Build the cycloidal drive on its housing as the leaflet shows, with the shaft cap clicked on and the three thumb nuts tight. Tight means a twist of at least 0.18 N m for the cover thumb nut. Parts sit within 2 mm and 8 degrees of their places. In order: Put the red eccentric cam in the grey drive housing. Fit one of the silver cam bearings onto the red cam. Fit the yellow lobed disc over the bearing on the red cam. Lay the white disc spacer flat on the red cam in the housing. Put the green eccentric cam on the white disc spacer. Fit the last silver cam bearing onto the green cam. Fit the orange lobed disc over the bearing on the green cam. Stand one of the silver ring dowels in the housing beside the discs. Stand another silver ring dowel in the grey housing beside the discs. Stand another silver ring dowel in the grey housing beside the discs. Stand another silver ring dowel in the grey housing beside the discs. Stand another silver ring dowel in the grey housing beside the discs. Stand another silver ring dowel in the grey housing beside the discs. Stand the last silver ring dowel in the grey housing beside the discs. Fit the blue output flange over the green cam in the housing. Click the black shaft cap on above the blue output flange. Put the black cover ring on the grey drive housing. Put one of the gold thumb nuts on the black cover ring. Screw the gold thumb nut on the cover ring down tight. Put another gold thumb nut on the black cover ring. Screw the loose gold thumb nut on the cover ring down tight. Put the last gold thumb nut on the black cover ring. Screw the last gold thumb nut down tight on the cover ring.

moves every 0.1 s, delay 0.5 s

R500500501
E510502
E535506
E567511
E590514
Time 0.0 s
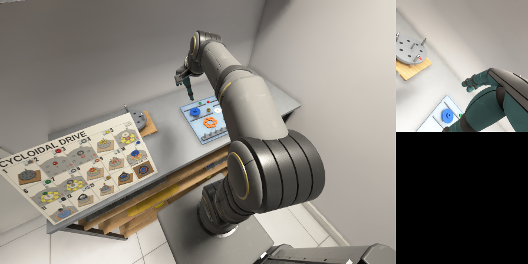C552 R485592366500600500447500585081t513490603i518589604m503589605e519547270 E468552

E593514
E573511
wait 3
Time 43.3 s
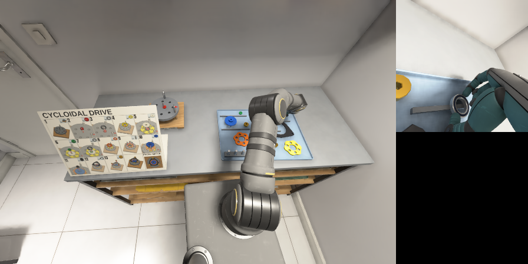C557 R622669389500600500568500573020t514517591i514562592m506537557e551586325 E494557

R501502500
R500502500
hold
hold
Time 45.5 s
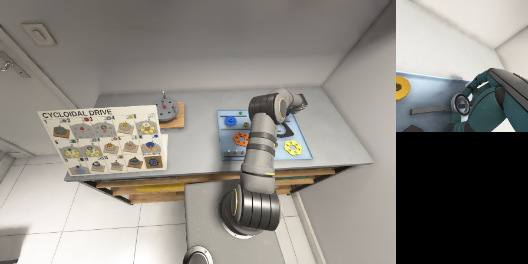C557 R621668389499600500568500573017t514519591i514559591m506537557e550585325 E494557

R428485501499479501500m500501499
R428486501499479501500
R428486501500479501500
R428486501500479500500
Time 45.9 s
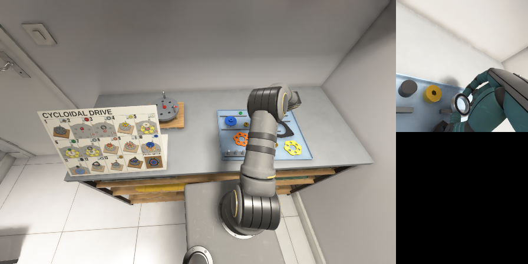C557 R607663389500600501557500582017t514519591i514559591m506537555e545575321 E494557

R428485501500479500500
R428485501499479500500
R428486501499479501500e480489485
R429486501499479501500e480491487
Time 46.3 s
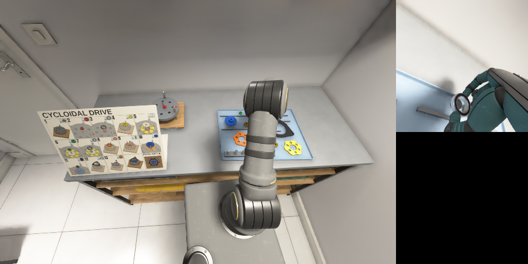C557 R584658390500600500536500593017t514519591i514559591m506538553e539565314 E494557

R429486501500479501500e481493488
R429485501500479501500
R428485501500479501500
R428485501500479500500
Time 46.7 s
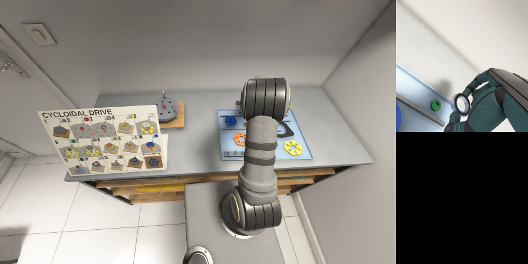C557 R560654390500600500514499599017t514519591i514559591m506538553e534559308 E494557

R428485501500479500500
R429485502500479500500
R429485501500479501500
R429485501500479501500
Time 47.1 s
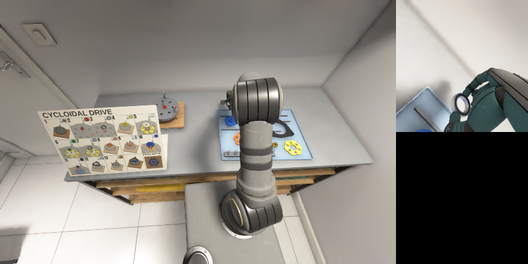C557 R537649391500600500490500600017t514519591i514559591m506538553e528556304 E494557

R428486501500480501500
R428487500500481500500e477511503
R428488500500483500500e475513503
R428489498500485500500e474514503
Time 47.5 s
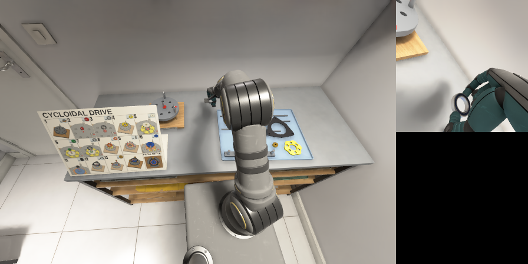C557 R514645391500600500467500594017t514519591i514559591m506538553e522556301 E494557

R433492497500490500500e475515502
R438495495500494501500e475515500
R448500494
R458504495501499501500
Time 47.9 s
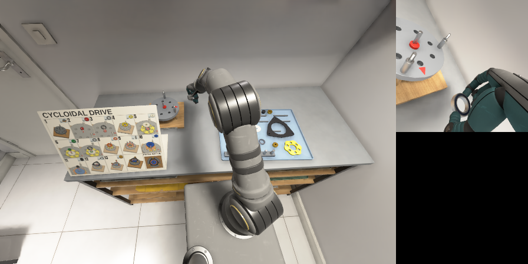C557 R491640392500600500447500585017t514519591i514559591m506538553e517558302 E494557

R474508497
R487511499
R497509500
hold
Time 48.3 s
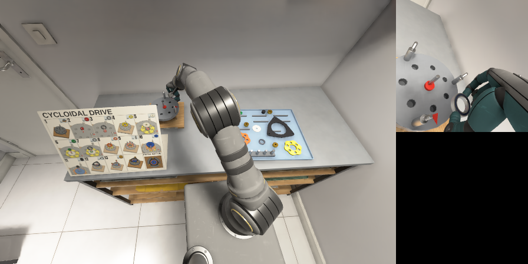C557 R468637391500600499436501577017t514519591i514559591m506538553e508563303 E494557

hold
hold
hold
hold
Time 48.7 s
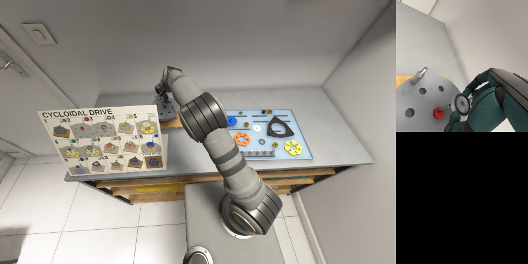C557 R457639390500600500435500576017t514519591i514559591m506538553e503566303 E494557

hold
R502499500
hold
hold
Rt499504498i501495499
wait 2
R501504500
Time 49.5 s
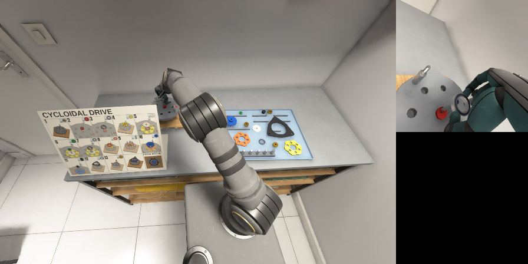C557 R457641390499600500435500576017t514519591i514559591m506538553e503566303 E494557

R501509500
R500514500500500499500
R500516500
R500516500501500499500
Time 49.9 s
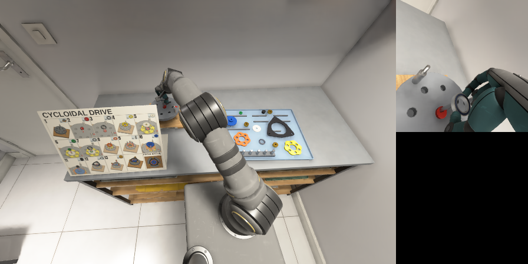C557 R457641390499600500435500576017t514519590i514559592m506538553e503566303 E494557

R501516500
R501514500
R500512500
R501511500
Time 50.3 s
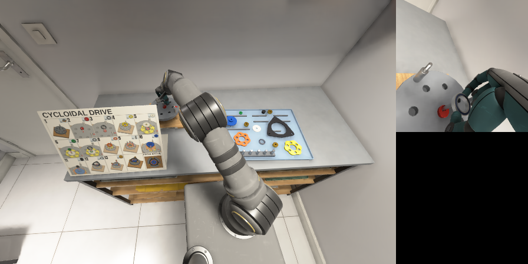C557 R457643390500600500435500576017t513520590i514559592m506538553e503567304 E494557

R501510501
R501508501
R501507500
R501505500
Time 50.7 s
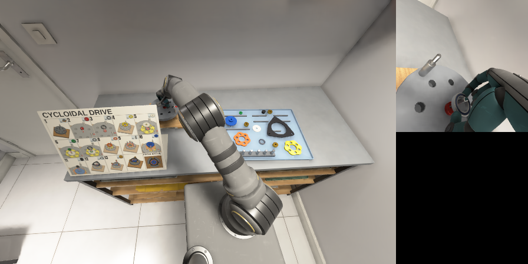C557 R457648390501600501435500576017t513520590i514559592m506538553e503569305 E494557

hold
hold
R501501500
hold
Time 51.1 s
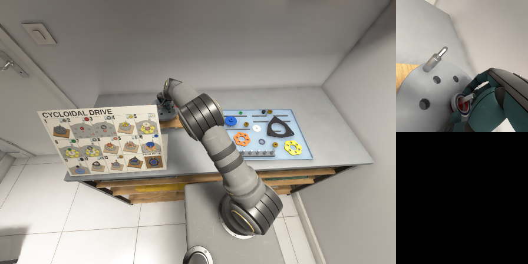C557 R457652390500600501435500576017t513520590i514559592m506538553e502570306 E494557

hold
Rt500502500i500496499
Rt500501500i500498500
Rt500499500i500501500
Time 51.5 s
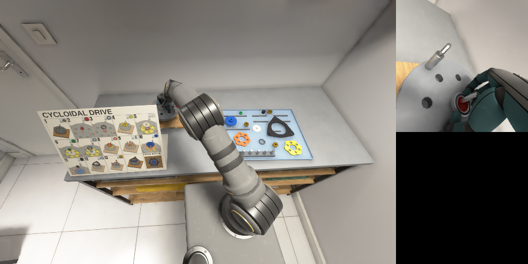C557 R457653390500600501435500576017t513520590i514559592m506538553e502570307 E494557

hold
Rt500498499i500502500
Rt500497500i500503500
Rt499496500i499504500
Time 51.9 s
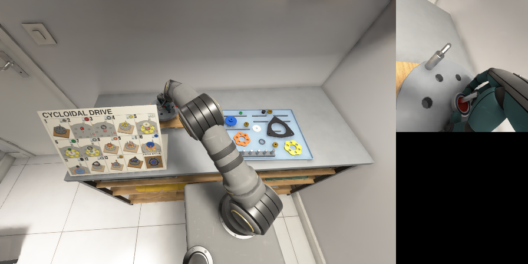C557 R457653390500600501435499576017t513520590i514559592m506538553e502570307 E494557

Ri499505501
Rt499499500
Ri500504501
R500499501
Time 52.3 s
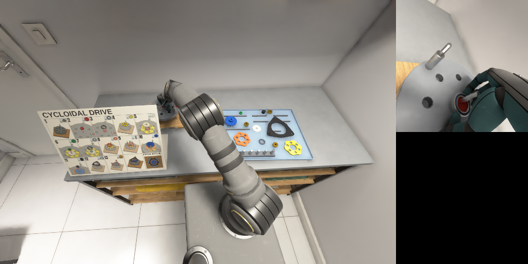C557 R457656389500600501435499576019t513518590i514560591m506538553e502573306 E494557

R500493501
R500485500
R501471500m500500501
R501459500t501500500i500498500m500499504
R503448500m500498506
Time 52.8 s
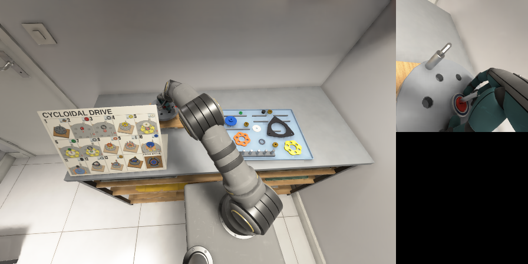C557 R457656389500600501435499576024t512515590i514564591m506538553e502573306 E494557

R507444499m500499506
R516455495m500500505
R525473492499500500500e513481487
R529493491m500500502e514484490
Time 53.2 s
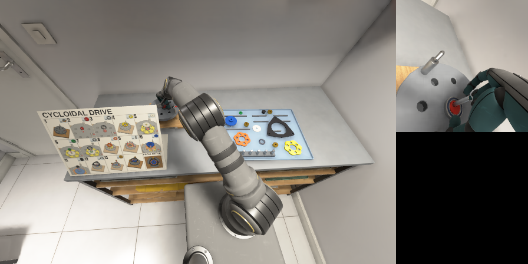C557 R457648390500600501435500576025t512515590i514566592m506538553e503569305 E494557

R529506491e512488494
R524511494
R518511495
hold
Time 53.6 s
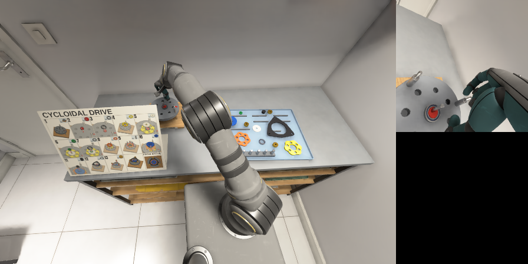C557 R460632389500600501435499576023t513515590i514565592m506536560e505563301 E494557

hold
hold
hold
hold
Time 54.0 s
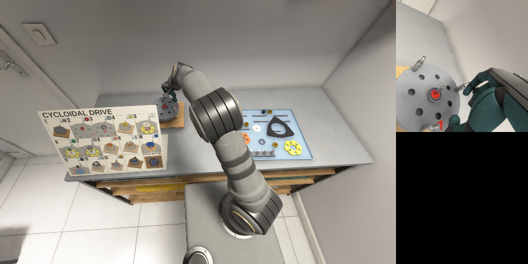C557 R468633386500600501435500576023t513515590i514565592m506536562e509559298 E494557

Rt500498503i500502504m499500504
Rt501492510i501510511m499502518
Rt501483513i503519512m499519536
Rt501478510i504520508m500547538
Ri505511503m501546525
Rt499491500m501533508
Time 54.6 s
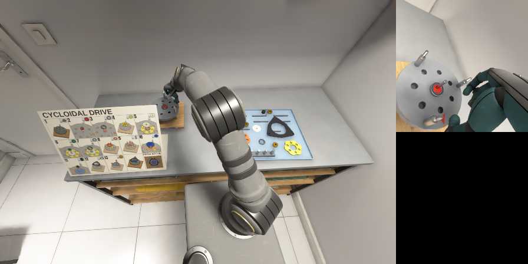C557 R470635386500600500435500576023t513515590i514565592m506536562e510558298 E494557

Rt498496499i503502500m501517500
hold
hold
hold
